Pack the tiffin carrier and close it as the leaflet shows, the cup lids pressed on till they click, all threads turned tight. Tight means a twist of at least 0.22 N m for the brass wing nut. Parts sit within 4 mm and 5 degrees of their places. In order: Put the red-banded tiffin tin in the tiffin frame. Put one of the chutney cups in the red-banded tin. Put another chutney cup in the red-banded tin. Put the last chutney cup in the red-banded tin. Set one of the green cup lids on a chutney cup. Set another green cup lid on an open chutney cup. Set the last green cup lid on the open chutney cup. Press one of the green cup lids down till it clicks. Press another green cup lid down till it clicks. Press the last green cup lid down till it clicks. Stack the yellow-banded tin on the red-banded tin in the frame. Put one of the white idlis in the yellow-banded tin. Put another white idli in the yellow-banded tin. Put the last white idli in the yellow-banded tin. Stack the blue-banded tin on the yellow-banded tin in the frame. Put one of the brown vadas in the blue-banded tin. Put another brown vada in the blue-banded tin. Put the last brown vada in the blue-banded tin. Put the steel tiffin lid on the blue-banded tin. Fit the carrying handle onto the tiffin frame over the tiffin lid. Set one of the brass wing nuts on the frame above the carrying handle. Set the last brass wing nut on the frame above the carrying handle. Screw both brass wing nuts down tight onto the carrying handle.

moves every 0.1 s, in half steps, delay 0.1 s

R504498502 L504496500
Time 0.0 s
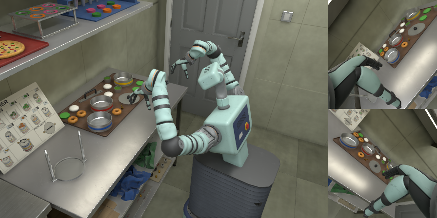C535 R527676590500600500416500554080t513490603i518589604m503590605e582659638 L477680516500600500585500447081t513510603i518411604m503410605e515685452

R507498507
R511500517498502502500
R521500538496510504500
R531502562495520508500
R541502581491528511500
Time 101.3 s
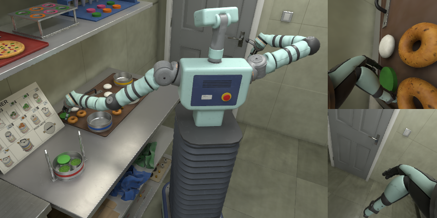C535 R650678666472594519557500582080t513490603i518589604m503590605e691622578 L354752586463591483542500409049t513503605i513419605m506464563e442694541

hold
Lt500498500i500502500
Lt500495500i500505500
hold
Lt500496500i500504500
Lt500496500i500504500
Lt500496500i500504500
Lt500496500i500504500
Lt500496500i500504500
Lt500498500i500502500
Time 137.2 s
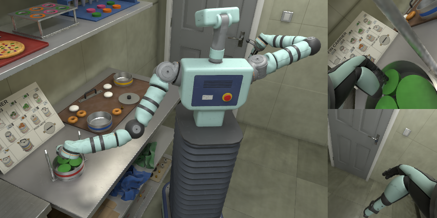C535 R650678666472594519557500582080t513490603i518589604m503590605e691622578 L384742485484598514574521436000t517462567i514460605m505463562e472697491

L502484502
L502490502
hold
hold
L500488500
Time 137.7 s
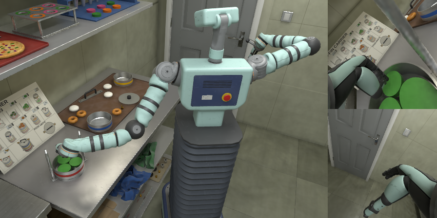C535 R650678666472594520557500582080t513490603i518589604m503590605e691622578 L384739485485598513574521436000t517462567i514460604m505463562e473696490

L500476500
L500456500
L500436502
L502418502e506480479
L502406502
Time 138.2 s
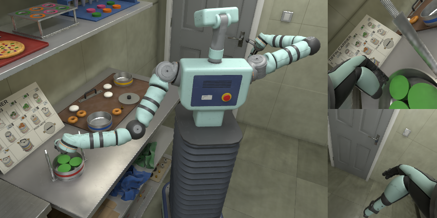C535 R650678665472594520557500582080t513490603i518589604m503590605e691622578 L384730485485598513574520436000t517462567i514460604m505463562e474693486

L500402502
L500402502
L500414502
L500430502
L500450502
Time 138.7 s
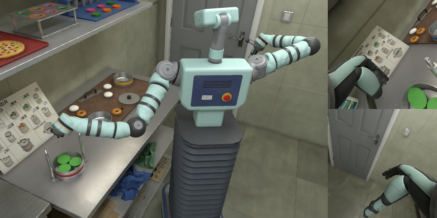C535 R650678665472594520557500582080t513490603i518589604m503590605e691622578 L384705485485598513574520436000t517462567i514460604m505463562e475683479

L498470502
L498486502
L500494500
hold
L500498502
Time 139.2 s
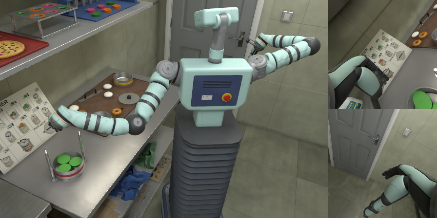C535 R650678665472594520557500582080t513490603i518589604m503590605e691622578 L384698485485598513574520436000t517462567i514460604m505463562e474679477

hold
hold
L502498502
hold
hold
L500496502
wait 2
Lt500500502i500497501m500500501
Lt500502515i499485503m499499510
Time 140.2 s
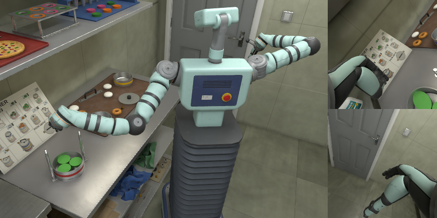C535 R650678665472594520557500582080t513490603i518589604m503590605e691622578 L384697485485598513574521436000t517462567i514460604m505463562e474679477

Lt498517532i500468503m499489528
Lt496536535i502462501m498463540
Lt496545523i502466497m499451533
Lt497534508i502477496m499462517
Lt499519499i502489497m500478502
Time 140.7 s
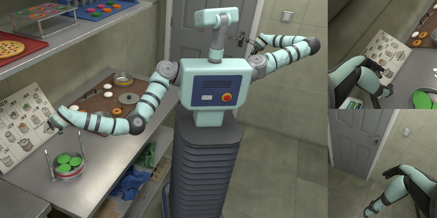C535 R650678665472594520557500582080t513490603i518589604m503590605e691622578 L384697485485598513574521436049t514491605i515422607m504436602e474679477

Lt500508498m500489499
Li502497499
Lm500496500 B501499500
B507494501
B517486502
